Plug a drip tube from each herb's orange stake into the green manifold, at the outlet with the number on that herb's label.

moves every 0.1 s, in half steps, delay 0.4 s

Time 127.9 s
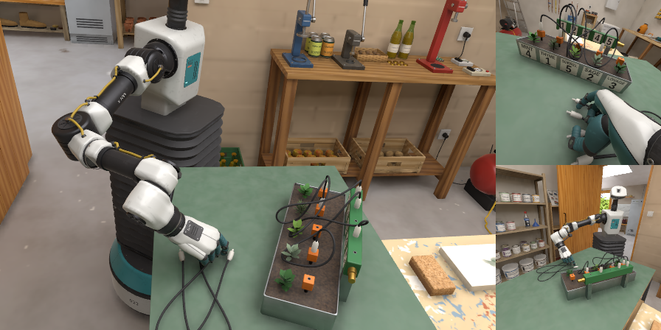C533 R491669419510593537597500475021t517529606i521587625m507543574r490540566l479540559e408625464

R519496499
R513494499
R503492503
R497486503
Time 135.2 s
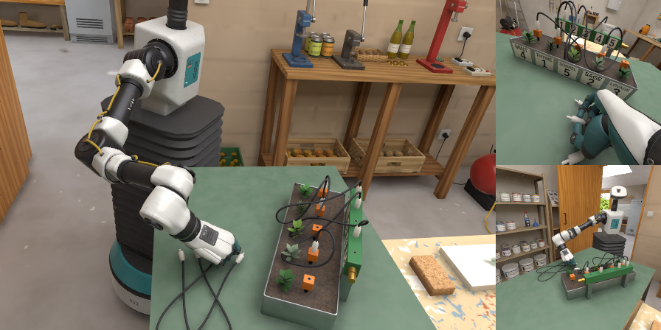C533 R500668417509594534597499477001t518535605i520557607m507544563r490541557l478542552e419634464

R550432444448502491500t502512494i501488493r499501499
R550432444448504491500t503514493i502486492
R549428447450506492500t502516491i501484490
R547424451450506492500t503518489i501483488
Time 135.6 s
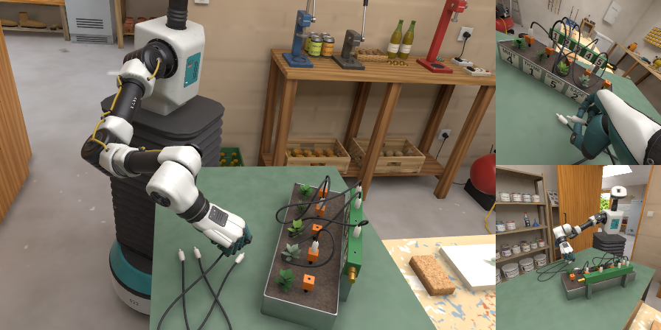C533 R507654407514598510597488479001t518535606i520557607m507545563r490542556l478542551e426633463

R550422456450506494500t503520487i504481486
R552422463451506496500
R559426469450506500500
R569438478447506503500
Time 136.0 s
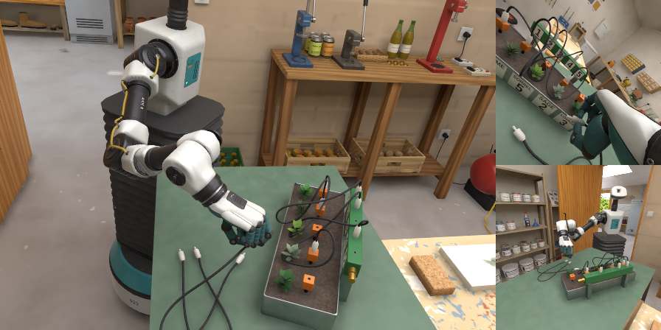C533 R517640395519595476595476482001t518535606i519556607m507545563r490543556l478542551e439635464

R579456487444504507500
R587474496445502511500
R593488504447502518500
R599492512450502523500
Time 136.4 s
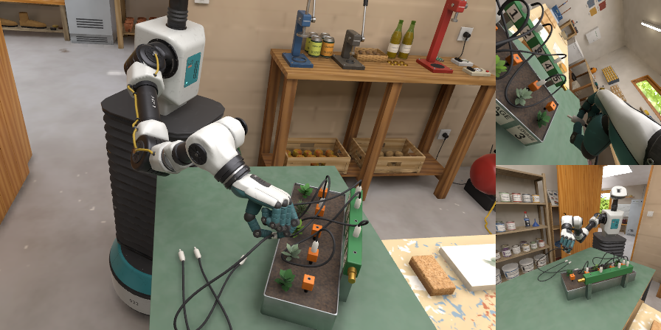C533 R527627387519584449595470487000t518535605i519556607m507545563r490543556l478542551e452634466

R602492521452502528500
R603494534456500529500
R597504540461498528500
R574524538469496522500
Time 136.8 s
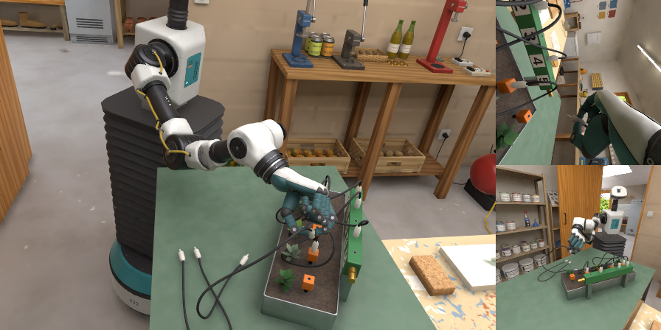C533 R546622385510559420597478496000t518535605i519556607m507545563r490543556l478542551e476634478

R549540531479496515500t503519488
R524544519489498509500t503517490i504483488m500500499r500501500
R507534510t502513493i503487492r500501499
R501516504t501509496i502491495m500500498l500501499
